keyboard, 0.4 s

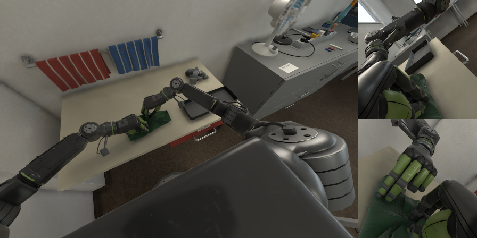R -160 529 355, -39 91 -18, -82 -42 -38, 1, tips 16 38 124, 21 54 126, 4 54 125, -12 49 122, -28 50 110. L -170 538 282, 46 86 23, -77 52 -37, 0, tips 16 -44 123, 24 -51 126, 7 -49 126, -10 -42 61, -22 -41 55. Base. Head -26 57. Camera 1349, 0 84 54, 100 0 0

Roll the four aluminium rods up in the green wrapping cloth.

R> a3 w6 x1
